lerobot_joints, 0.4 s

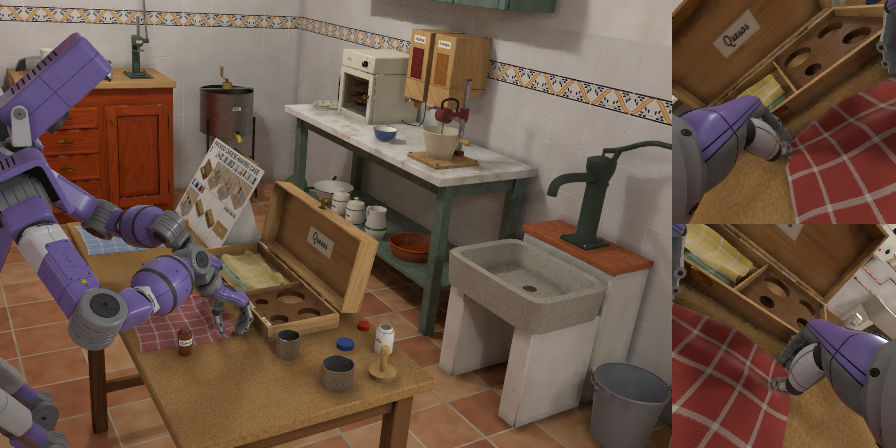R joints 51 57 -34 114 34 -69 46, 506 -276 15, 0 0 -100, 100 -7 0, 24, tips 15 27 125, 21 67 126, 4 65 125, -12 63 122. L joints 75 6 -66 94 13 -92 65, 516 -80 16, -1 0 -100, -100 2 1, 0, tips 17 -43 124, 22 -55 126, 3 -46 125, -13 -47 122. Torso joints 412. Base. Camera -63 -1680 877, 48 80 -35, 87 -49 8
{"right_j1.pos": 50.6, "right_j2.pos": 57.0, "right_j3.pos": -34.0, "right_j4.pos": 114.3, "right_j5.pos": 34.1, "right_j6.pos": -69.4, "right_j7.pos": 46.0, "right_grip.pos": 25, "right_thumb_x.pos": 14.5, "right_thumb_y.pos": 27.0, "right_thumb_z.pos": 124.8, "right_index_x.pos": 20.8, "right_index_y.pos": 67.4, "right_index_z.pos": 126.2, "right_middle_x.pos": 3.8, "right_middle_y.pos": 64.9, "right_middle_z.pos": 125.4, "right_ring_x.pos": -12.3, "right_ring_y.pos": 63.3, "right_ring_z.pos": 121.8, "left_j1.pos": 75.1, "left_j2.pos": 6.0, "left_j3.pos": -66.1, "left_j4.pos": 93.6, "left_j5.pos": 13.0, "left_j6.pos": -91.9, "left_j7.pos": 65.3, "left_grip.pos": 0, "left_thumb_x.pos": 16.6, "left_thumb_y.pos": -42.8, "left_thumb_z.pos": 124.0, "left_index_x.pos": 21.7, "left_index_y.pos": -55.2, "left_index_z.pos": 126.4, "left_middle_x.pos": 2.7, "left_middle_y.pos": -45.5, "left_middle_z.pos": 124.7, "left_ring_x.pos": -12.9, "left_ring_y.pos": -47.2, "left_ring_z.pos": 122.1, "t1.pos": 411.7, "forward.pos": 0.0, "left.pos": 0.0, "turn_left.pos": 0.0}

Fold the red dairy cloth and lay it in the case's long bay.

{"right_j1.pos": 50.0, "right_j2.pos": 56.8, "right_j3.pos": -34.4, "right_j4.pos": 113.7, "right_j5.pos": 33.6, "right_j6.pos": -68.8, "right_j7.pos": 45.9, "right_grip.pos": 5, "right_thumb_x.pos": 15.5, "right_thumb_y.pos": 27.2, "right_thumb_z.pos": 124.5, "right_index_x.pos": 20.9, "right_index_y.pos": 55.2, "right_index_z.pos": 125.7, "right_middle_x.pos": 3.8, "right_middle_y.pos": 56.3, "right_middle_z.pos": 125.5, "right_ring_x.pos": -12.4, "right_ring_y.pos": 54.3, "right_ring_z.pos": 121.8, "left_j1.pos": 75.0, "left_j2.pos": 5.9, "left_j3.pos": -66.2, "left_j4.pos": 93.1, "left_j5.pos": 13.2, "left_j6.pos": -91.7, "left_j7.pos": 65.1, "left_grip.pos": 1, "left_thumb_x.pos": 19.4, "left_thumb_y.pos": -73.7, "left_thumb_z.pos": 107.3, "left_index_x.pos": 19.3, "left_index_y.pos": -33.7, "left_index_z.pos": 116.5, "left_middle_x.pos": 5.5, "left_middle_y.pos": -37.2, "left_middle_z.pos": 119.3, "left_ring_x.pos": -12.8, "left_ring_y.pos": -48.0, "left_ring_z.pos": 122.0, "t1.pos": 411.1, "forward.pos": 0.0, "left.pos": 0.1, "turn_left.pos": 0.0}
